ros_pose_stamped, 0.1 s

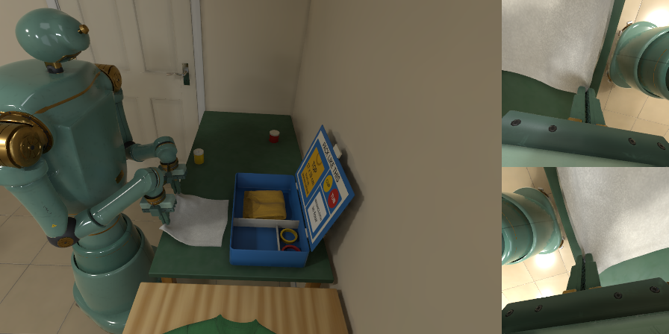R 329 -91 831, 12 5 -99, 99 -1 12, 3. L 329 82 829, 12 -5 -99, -99 0 -12, 4. Base. Camera 615 -762 1597, 2 80 -59, 100 2 5
right_pose: {position: {x: 0.3286, y: -0.0906, z: 0.8306}, orientation: {x: 0.709, y: 0.703, z: 0.059, w: 0.024}}
right_gripper: {position: 0.0029}
left_pose: {position: {x: 0.3285, y: 0.0824, z: 0.8291}, orientation: {x: -0.705, y: 0.706, z: -0.061, w: 0.025}}
left_gripper: {position: 0.0039}
base: {forward: 0.0000, left: 0.0000, turn_left: 0.000}

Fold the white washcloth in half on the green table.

right_pose: {position: {x: 0.3249, y: -0.0906, z: 0.8582}, orientation: {x: 0.708, y: 0.703, z: 0.064, w: 0.033}}
right_gripper: {position: 0.0000}
left_pose: {position: {x: 0.3243, y: 0.0826, z: 0.8565}, orientation: {x: -0.705, y: 0.706, z: -0.066, w: 0.029}}
left_gripper: {position: 0.0029}
base: {forward: -0.0001, left: -0.0001, turn_left: 0.000}
